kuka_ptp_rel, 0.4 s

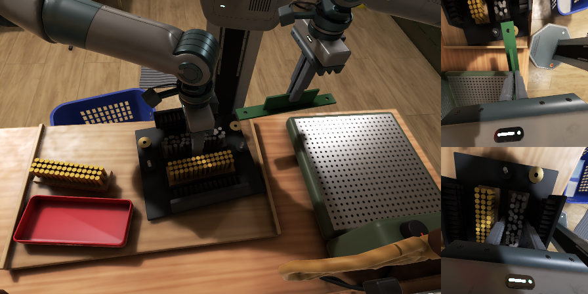R joints 97 32 -98 113 -86 84 -28, 543 -115 52, 0 0 -100, -95 -31 0, 49. L joints 103 33 -83 125 106 -95 21, 454 113 162, 0 0 -100, -95 -31 0, 5. Torso joints 695. Base. Camera 886 -91 590, -53 7 -85, -3 99 10

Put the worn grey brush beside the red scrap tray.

R: PTP_REL {A1 1.31, A2 -0.05, A3 0.37, A4 -0.17, A5 1.54, A6 0.62, A7 -0.21}
R: GRIP(39.1)
L: PTP_REL {A1 -0.06, A2 0.02, A3 -0.04, A4 0.11, A5 -0.10, A6 0.05, A7 0.07}
L: GRIP(0.0)
SET_torso({t1 0.9})
